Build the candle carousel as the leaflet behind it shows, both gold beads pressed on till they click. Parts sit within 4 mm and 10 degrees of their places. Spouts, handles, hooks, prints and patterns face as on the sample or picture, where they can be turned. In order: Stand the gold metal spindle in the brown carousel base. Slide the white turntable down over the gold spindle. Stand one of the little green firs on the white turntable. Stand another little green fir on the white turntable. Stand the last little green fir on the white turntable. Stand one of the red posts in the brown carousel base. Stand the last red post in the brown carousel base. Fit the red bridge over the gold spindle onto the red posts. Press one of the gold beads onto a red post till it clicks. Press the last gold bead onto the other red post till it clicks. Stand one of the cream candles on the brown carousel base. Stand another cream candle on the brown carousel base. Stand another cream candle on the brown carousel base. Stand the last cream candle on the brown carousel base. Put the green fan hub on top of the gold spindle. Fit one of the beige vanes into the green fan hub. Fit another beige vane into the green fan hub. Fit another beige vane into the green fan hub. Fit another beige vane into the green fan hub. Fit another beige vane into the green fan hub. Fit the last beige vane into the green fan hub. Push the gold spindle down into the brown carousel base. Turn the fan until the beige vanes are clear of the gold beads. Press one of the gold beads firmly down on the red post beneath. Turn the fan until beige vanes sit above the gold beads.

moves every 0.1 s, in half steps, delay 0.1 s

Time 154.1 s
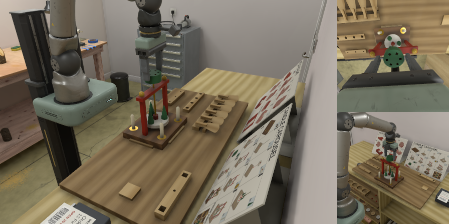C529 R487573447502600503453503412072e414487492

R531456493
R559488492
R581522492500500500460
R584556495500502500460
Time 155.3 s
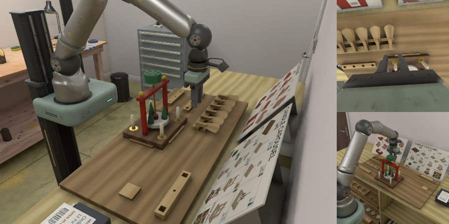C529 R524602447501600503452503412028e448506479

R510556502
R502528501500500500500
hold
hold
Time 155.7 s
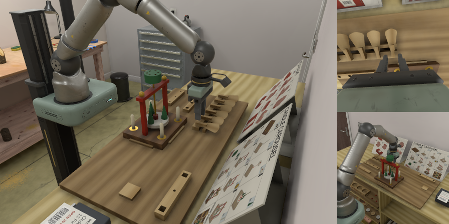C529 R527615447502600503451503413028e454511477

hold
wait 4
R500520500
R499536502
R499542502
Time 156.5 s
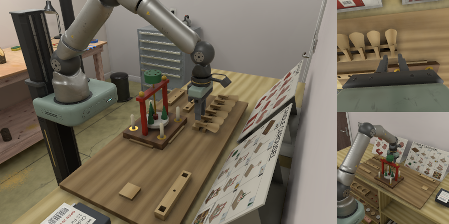C529 R527616447502600502451503413028e454512477

R499534502
R500520500
hold
hold
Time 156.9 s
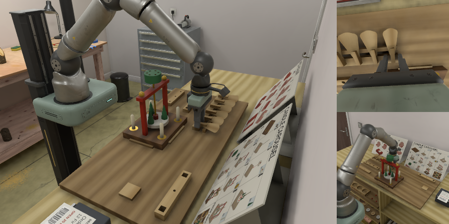C529 R527623447502600503451503413028e457514476

R500500500500500500471
hold
hold
hold
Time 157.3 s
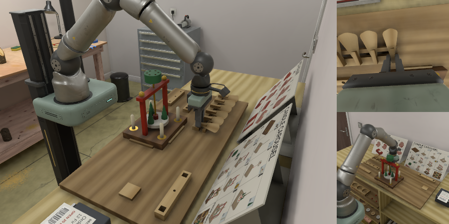C529 R527623447502600503451503413010e457514476

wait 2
R498478499
R496454499
R489430496500504500500
R479416494500510500500
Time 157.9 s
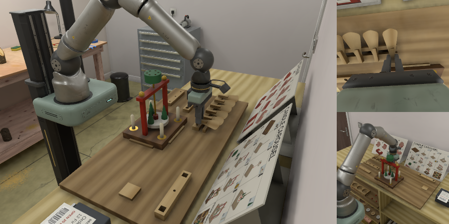C529 R527618447502600503451503413010e455512477

R467410491502516501500
R457410489502518501500
R453414488501520503500
R451414489501520503500
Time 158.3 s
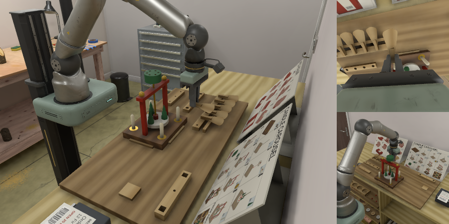C529 R520599445502600503442504419010e445503480

R451414489502522501500
R449416488502522501500
R447418487502522501500
R446420489502524501500
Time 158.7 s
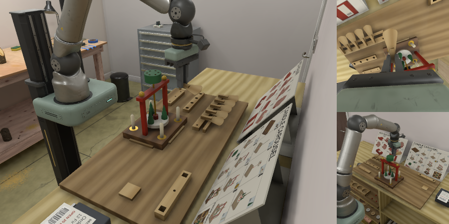C529 R511582443502600503431504428010e433495484

R439424491502524501500
R437436492502522501500
R444460495502518501500
R456488497501514503500
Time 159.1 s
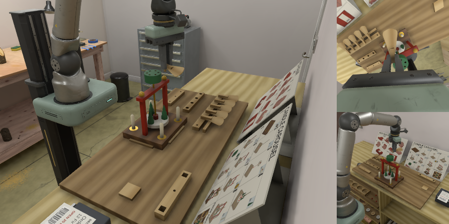C529 R496564441503600504418505443010e421489489

R475514498501508503500
R489528500
R497522501
hold
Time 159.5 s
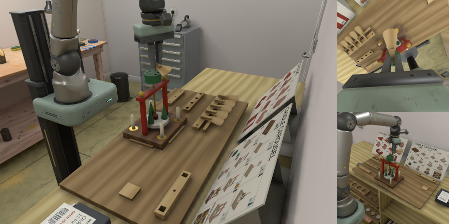C529 R490565440502600505414504448010e417488490

hold
hold
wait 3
R503502499498502499500
R503508499496502499500
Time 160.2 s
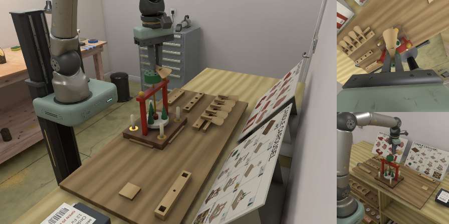C529 R490566440502600505414504448010e417488490

R502510501496500499500
R501510503
R501512503
R500512500
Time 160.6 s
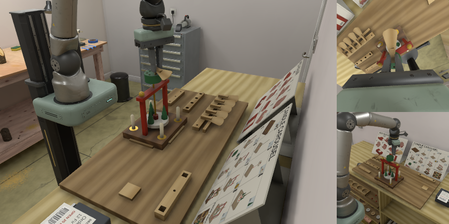C529 R490568440503600503414504449010e417488491

R499512502502500501500
R500514504503500503500
R502516505505500504500
R503518503505500504500
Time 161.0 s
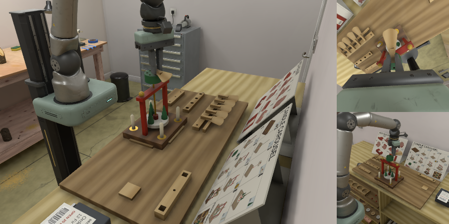C529 R490569441502600504414504449010e418488490

R501518503503500503500
R500518504503500503500
R500516504503500503500
hold
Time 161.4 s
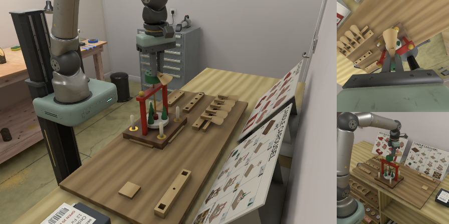C529 R490571442500600507414503449010e420489489

hold
hold
R502504505490500494500
R506494507482502491500
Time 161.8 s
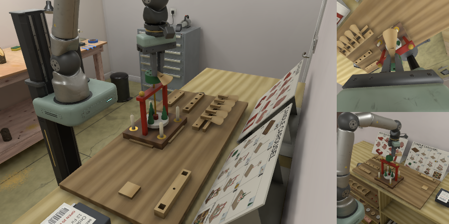C529 R490571442500600506414503449010e420489489

R504494506
R501498498500500500500
R497502492
R494502489502500501510
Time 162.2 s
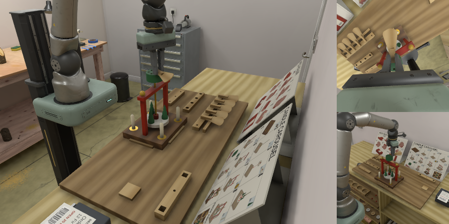C529 R491571442503600501414503449010e417488491

R495500491500500500507
R498500495
hold
hold
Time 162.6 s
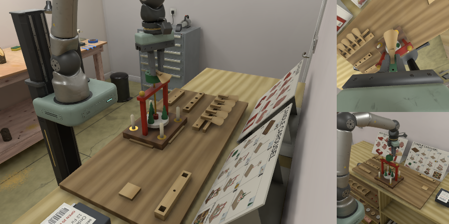C529 R490571441503600501414503449017e417488491

hold
hold
R500478500
R502458501
R511458509500496500500
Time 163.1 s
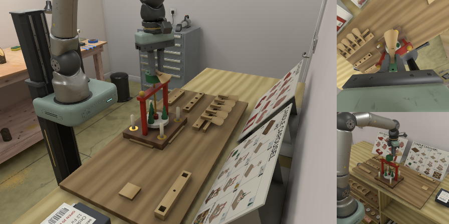C529 R490569441503600501414503449017e417488491

R526470517500492500511
R547498528500486500500
R563526536500480500500
R572550535502478501500
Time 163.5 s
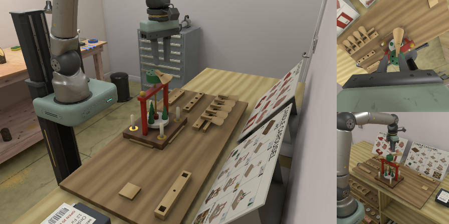C529 R496563444503600501417503444028e419488491

R570564530500476500500
R568572525500476500500
R565576522500478500500
R563578519501478498500
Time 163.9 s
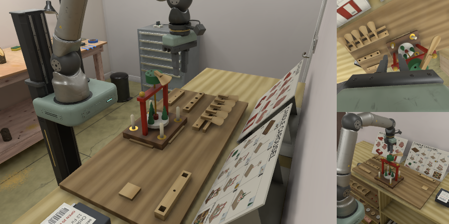C529 R509574451502600501427502432028e431493488

R561580520501478498500
R560580518500478500500
R558582517500478500500
R550584516501482498500
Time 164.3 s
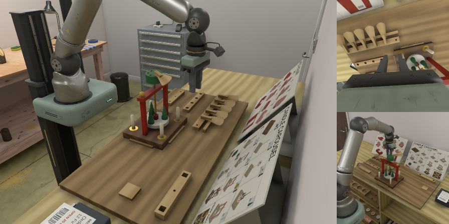C529 R525594455501600502441503419028e445502484

R539584511499486497500
R523568507
R511548504500498500500
R502524501
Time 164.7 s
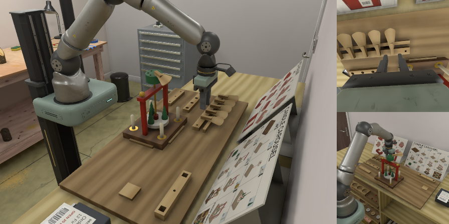C529 R533611458502600502450503413028e456511482

R500508500
hold
hold
hold
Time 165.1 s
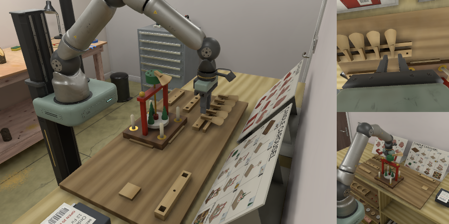C529 R534614458502600502450503413028e457512481

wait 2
R499518502500498500500
R499536504
R499540502
R500534500
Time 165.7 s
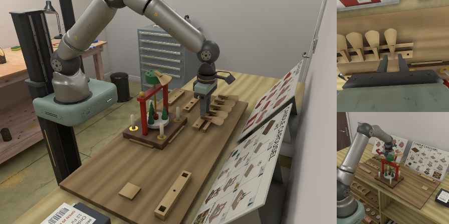C529 R533618458502600502451503413028e458514481

R500520500
hold
hold
R502500501500500500472
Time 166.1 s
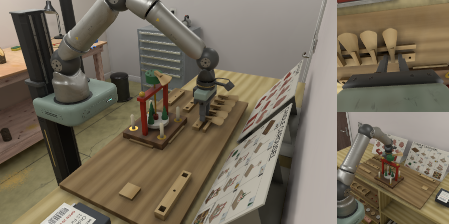C529 R533623459501600502451503413028e460515480

hold
R500500500
hold
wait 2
R500476500
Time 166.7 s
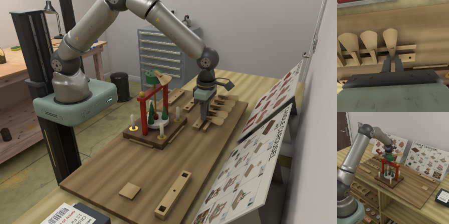C529 R533623459501600502451503413010e460515481

R496450499500502500500
R487426495500512500500
R478414489499524502500
R472414489499530502500
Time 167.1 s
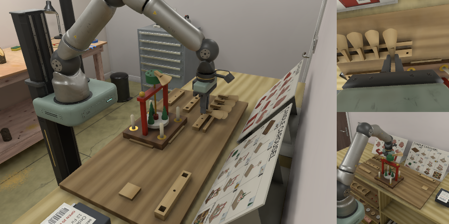C529 R532613458502600502447503415010e456511482

R470424488499534502500
R468430487501536503500
R468432487501536503500
R468434487501536503500
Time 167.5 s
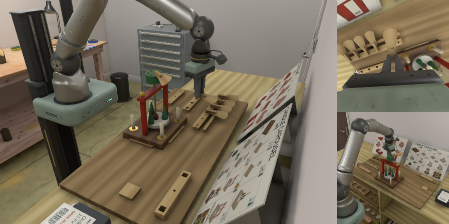C529 R527597456501600502430502428010e447503485

R468438487501536503500
R468440487501536503500
R466442488501536503500
R466444488501536503500
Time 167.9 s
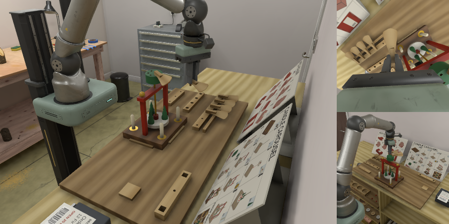C529 R519581453500600502412501453010e440498488

R467444487501536503500
R467448487501536503500
R465452486501536503500
R462456487502534501500
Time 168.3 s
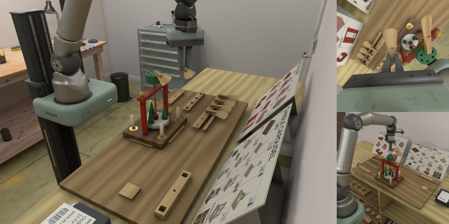C529 R511569450499600504402500480010e433494490

R460462486502536501500
R458470485502536501500
R457478483502536501500
R455486484504536501500
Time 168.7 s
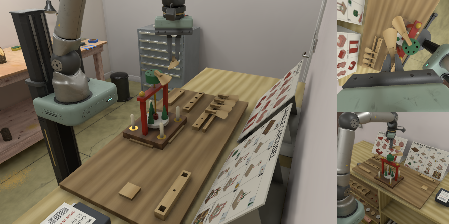C529 R503561447500600505400500507010e426491491

R453490483504536501500
R453498483504534501500
R451502482502534501500
R455510484502534501500
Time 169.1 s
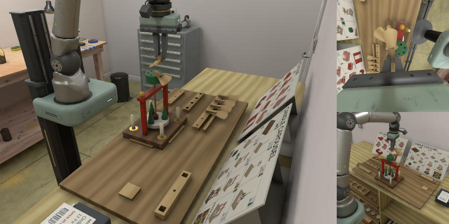C529 R492559443501600507406498533010e420488492

R458520485502530501500
R474532490502520501500
R489538496502510501500
R496526499
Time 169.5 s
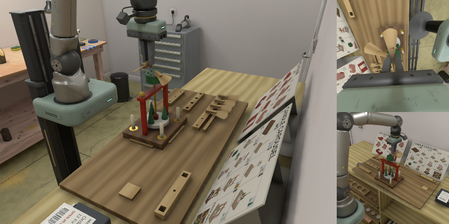C529 R484563440502600509415498553010e415487493

hold
hold
hold
hold
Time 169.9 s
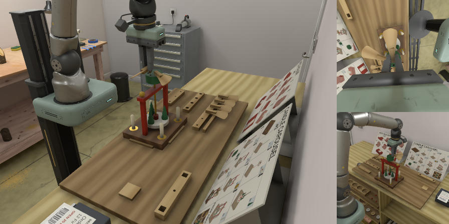C529 R483566440502600509416497554010e416487493

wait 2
R500504500
R502508501497500501500
R502510501497500503500
R502510501
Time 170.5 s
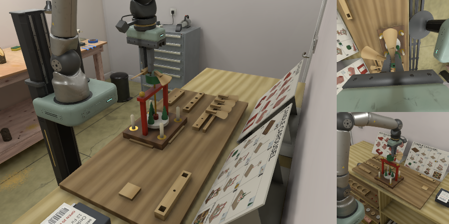C529 R483567440501600508416497554010e416487493

R500512500
R499510502
R499510504501500498500
R498512506
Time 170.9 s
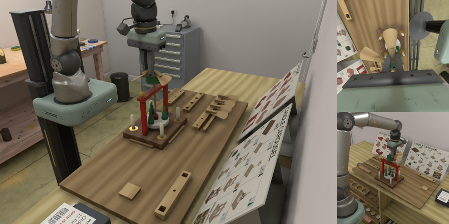C529 R483569440501600507416497554010e417488493

R498514506501500498500
R498514506500500496500
R498514506
R497514507501500498500
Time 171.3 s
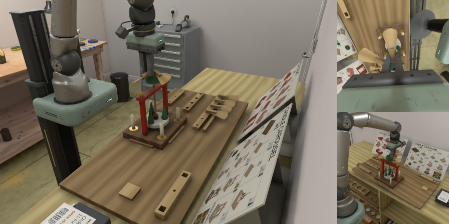C529 R483571441504600508416499554010e415487493

R498516506501500498500
R499514504
hold
hold
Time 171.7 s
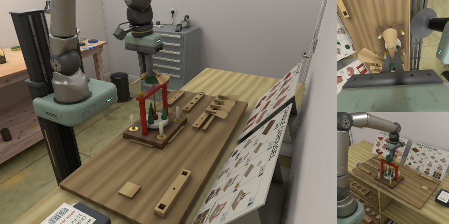C529 R482572442506600508416500554010e414487494

R504502500489494506500
R508494497480488511500
R507494499
R501498498500496500510
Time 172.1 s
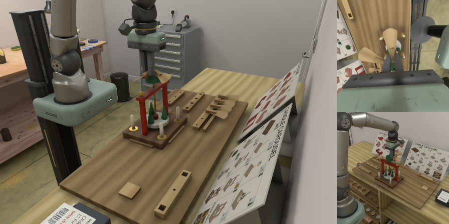C529 R483571442501600501414500551010e414487495

R499500497503500497506
hold
R502500501500500500500
hold
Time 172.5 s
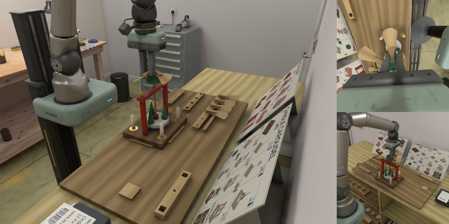C529 R483571441501600501413501550016e414487494

R500500500
hold
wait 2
R500476500
R504454501500498500500
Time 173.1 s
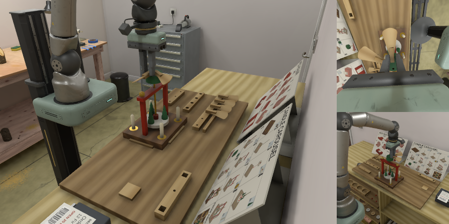C529 R483570441501600501413500550016e414487494

R514454508500488500500
R531470515500478500512
R544492520500470500500
R551508523500464500500
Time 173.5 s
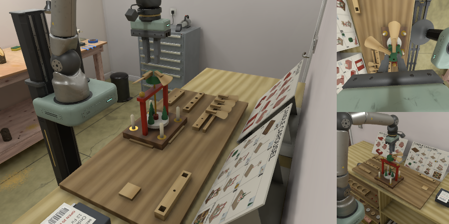C529 R488562443501600501408501539028e414487495

R555518524500462500500
R555522524498462499500
R552526525498462499500
R550532525500462500500
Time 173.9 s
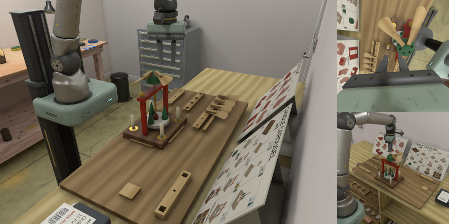C529 R500566449501600501401501511028e422489494

R549536524501462498500
R547538523501462498500
R545540522499462497500
R545544522498462499500
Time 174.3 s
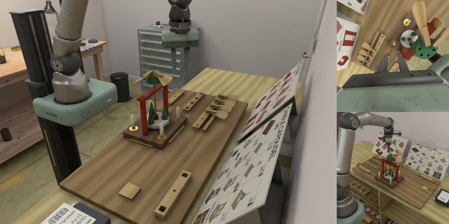C529 R510574454501600501402501482028e430492492

R545544522500462500500
R545544522501462498500
R545544522501464498500
R544544524498464499500
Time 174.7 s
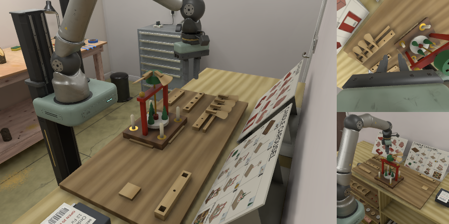C529 R519582458501600501409502458028e438497490

R544548524498462499500
R544550524501462498500
R543552522501462498500
R545556522501462498500
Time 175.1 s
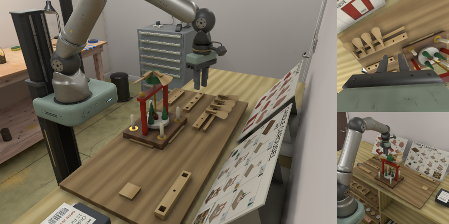C529 R530594464501600502428502431028e447502489

R542564524501464498500
R539570520501466498500
R526566515500478500500
R512552507500490500500
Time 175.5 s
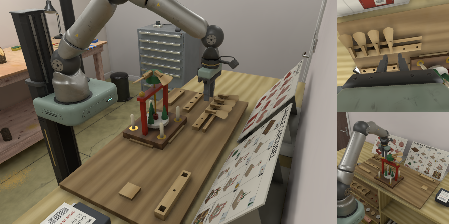C529 R539608469501600503448503415028e457511486

R503528503
hold
hold
hold
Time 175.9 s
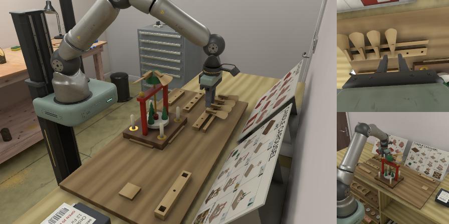C529 R540614470501600503450503413028e460514486

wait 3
R500518500
R500536500
R500542500
R500534500
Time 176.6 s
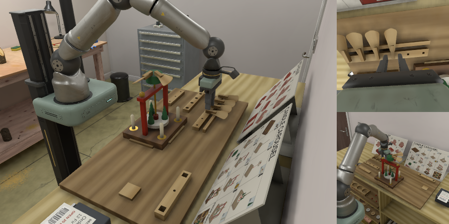C529 R540618470501600503450503413028e461515486

R500520500
hold
hold
R500500500500500500472
